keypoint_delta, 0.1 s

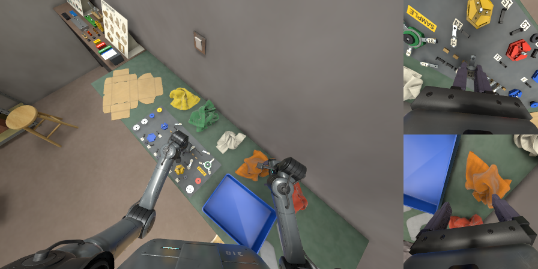R 339 725 62, 0 100 0, 7 0 100, 94. L -107 824 215, 0 100 0, -94 0 33, 21. Base. Camera 928, 0 93 36, 100 0 0

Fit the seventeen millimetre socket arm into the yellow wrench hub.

R500500500 L494500474525500500476500499 B500500500
